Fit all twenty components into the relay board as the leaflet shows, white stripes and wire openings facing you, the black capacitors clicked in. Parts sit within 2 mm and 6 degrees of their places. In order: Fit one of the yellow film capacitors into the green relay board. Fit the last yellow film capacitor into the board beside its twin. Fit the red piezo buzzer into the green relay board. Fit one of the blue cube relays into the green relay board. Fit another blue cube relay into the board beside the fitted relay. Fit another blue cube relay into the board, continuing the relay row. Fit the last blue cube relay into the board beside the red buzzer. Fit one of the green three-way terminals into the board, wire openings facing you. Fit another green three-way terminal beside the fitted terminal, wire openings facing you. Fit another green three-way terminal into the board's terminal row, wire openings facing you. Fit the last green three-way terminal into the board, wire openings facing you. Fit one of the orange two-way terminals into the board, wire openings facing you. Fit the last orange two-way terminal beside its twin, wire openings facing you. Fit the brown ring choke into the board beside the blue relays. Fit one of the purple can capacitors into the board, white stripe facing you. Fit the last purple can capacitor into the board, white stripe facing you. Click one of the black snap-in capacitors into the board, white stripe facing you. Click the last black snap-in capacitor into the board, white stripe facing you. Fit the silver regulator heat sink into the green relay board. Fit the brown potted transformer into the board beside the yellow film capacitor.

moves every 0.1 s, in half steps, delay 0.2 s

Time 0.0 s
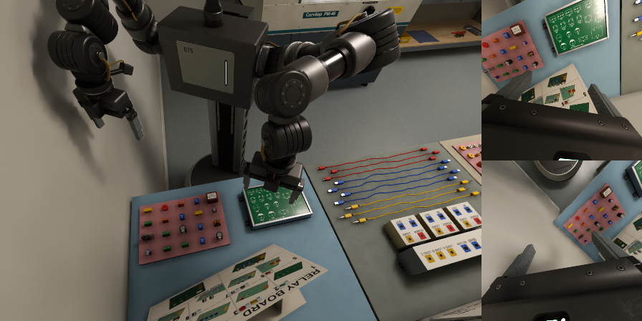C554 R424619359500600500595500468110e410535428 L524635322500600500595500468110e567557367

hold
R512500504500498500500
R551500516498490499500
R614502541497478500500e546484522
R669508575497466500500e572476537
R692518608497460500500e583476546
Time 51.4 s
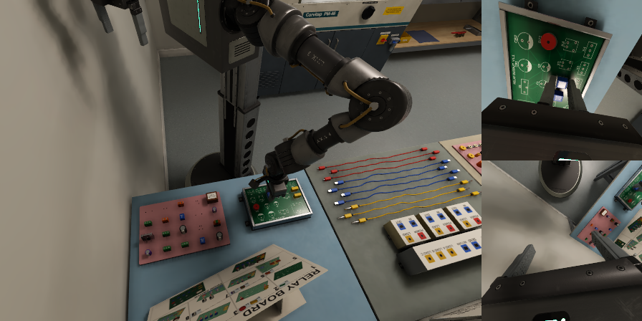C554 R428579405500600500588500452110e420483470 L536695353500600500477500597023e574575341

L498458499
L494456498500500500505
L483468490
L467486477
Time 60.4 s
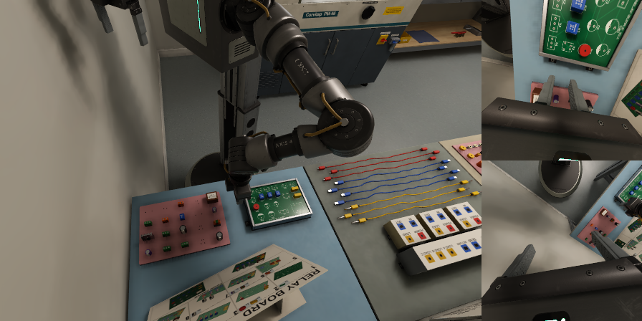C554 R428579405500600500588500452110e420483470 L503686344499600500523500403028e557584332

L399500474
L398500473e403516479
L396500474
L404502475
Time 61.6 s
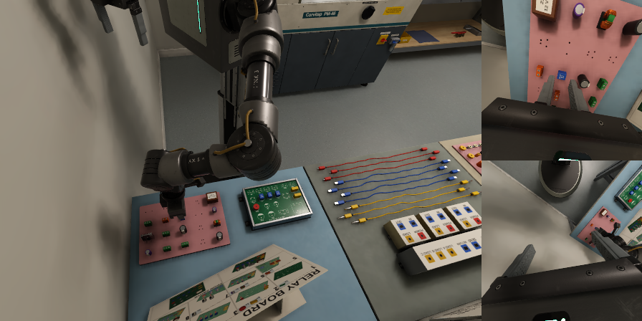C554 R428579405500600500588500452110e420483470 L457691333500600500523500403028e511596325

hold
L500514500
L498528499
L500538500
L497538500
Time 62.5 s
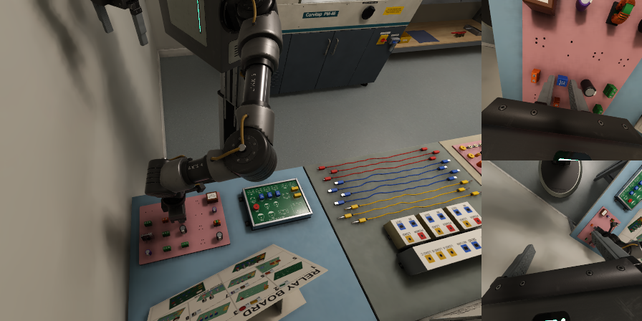C554 R428579405500600500588500452110e420483470 L456699333500600500523500403028e509601327

hold
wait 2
L500498500
L500484500
L502470501
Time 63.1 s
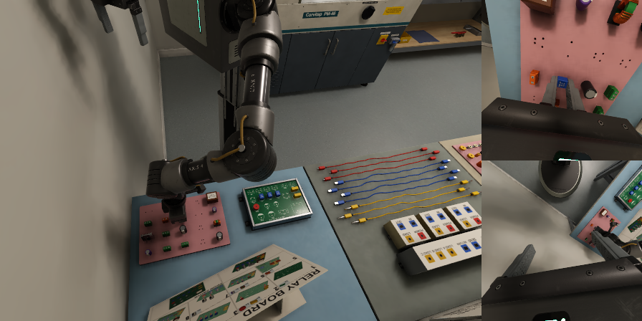C554 R428579405500600500588500452110e420483470 L456700333500600500523500403018e509602327

L506456502500508500500
L514452505500520500500e514466488
L528464509500542500500
L543482513500562500500
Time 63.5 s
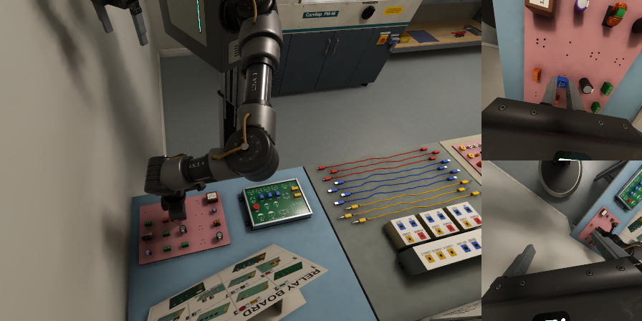C554 R428579405500600500588500452110e420483470 L457695333500600500521500402018e511599326

L560496517501582498500
L568500519500596500500
L574502518500604500500
L576500519500606500500e562478501
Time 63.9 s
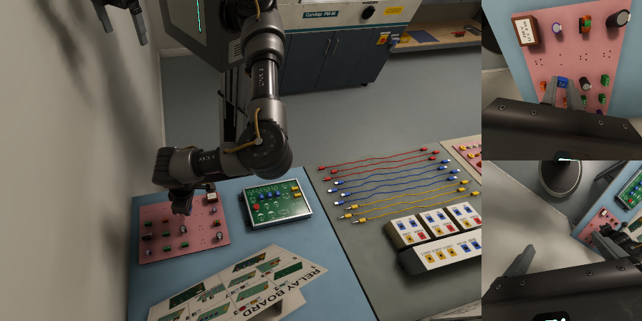C554 R428579405500600500588500452110e420483470 L467690335500600500473500404018e521593324

L574500521500606500500
L574500521500606500500
L576500522501608498500
L574498518500606500500
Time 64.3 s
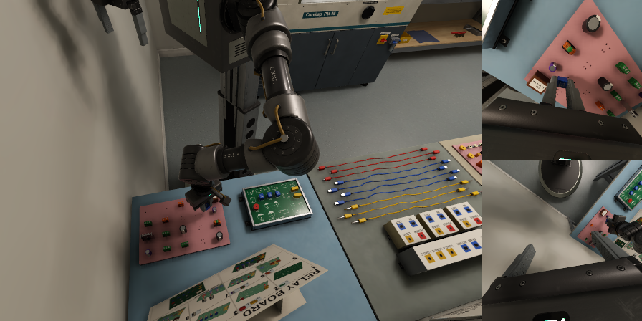C554 R428579405500600500588500452110e420483470 L480690339500600500420500440018e531590324

L576500519500608500500
L576500519500606500500
L574500521500606500500
L574500521500606500500
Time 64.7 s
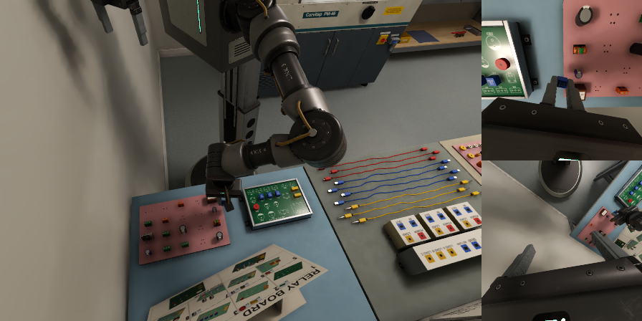C554 R428579405500600500588500452110e420483470 L495690343500600500401500511018e545587327

L570500520500600500500
L564500518500592500500
L552500514500578500500
L542500511500562500500
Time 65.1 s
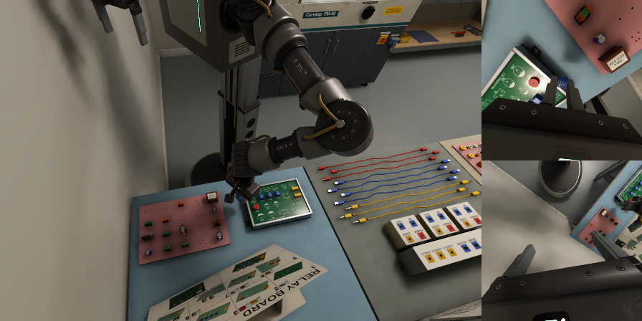C554 R428579405500600500588500452110e420483470 L510690347500600500433500574018e558583332

L527504508500540500500
L516510505500524500500
L509510502500512500500
L503508500
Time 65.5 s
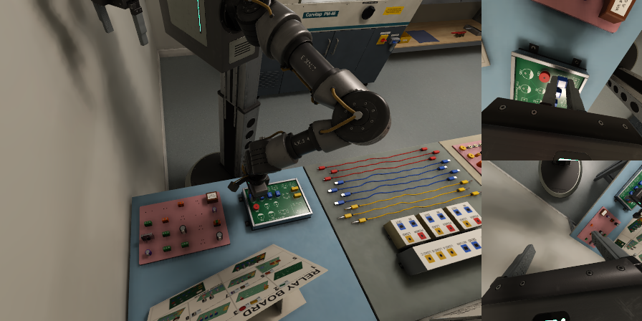C554 R428579405500600500588500452110e420483470 L519691349500600500473500596018e565580336

hold
hold
hold
L500504500
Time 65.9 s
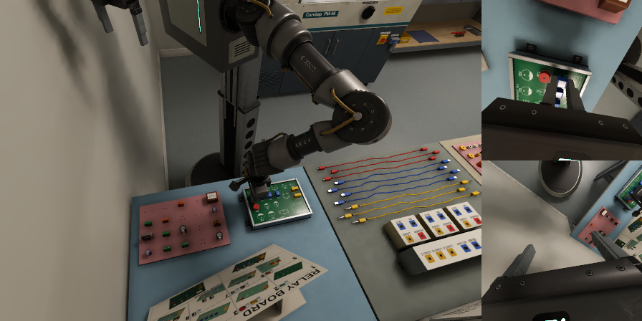C554 R428579405500600500588500452110e420483470 L520693349500600500476500597018e565581336

L500508500
L500512500
L500512500
L500508500
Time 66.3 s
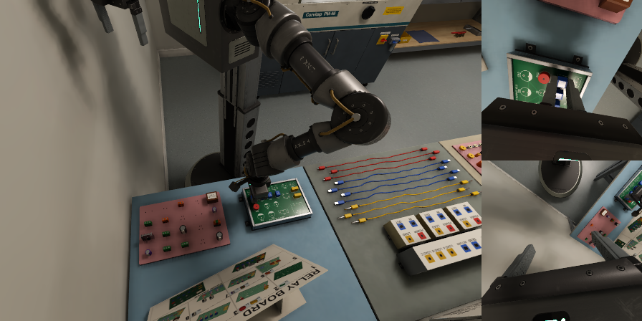C554 R428579405500600500588500452110e420483470 L520694349500600500476500597018e565581336

Le495498496
hold
hold
hold
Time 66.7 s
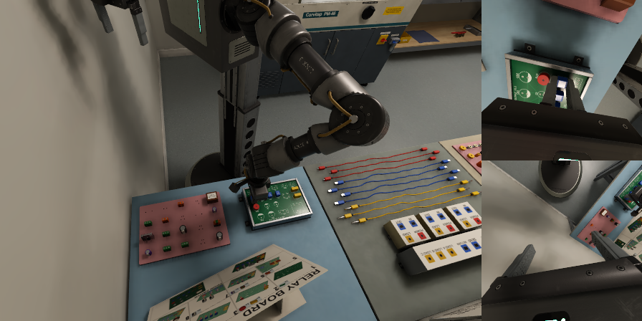C554 R428579405500600500588500452110e420483470 L520695349500600500476500597018e564582335

L500502500500502500510
L500502500500502500505
L500502500500500500500
hold
L499492502
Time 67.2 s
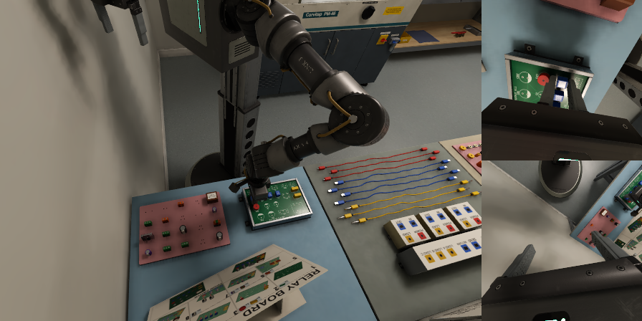C554 R428579405500600500588500452110e420483470 L520695349500600500477500597023e564582335

L499478502
L500464500
L497454498
L486460492
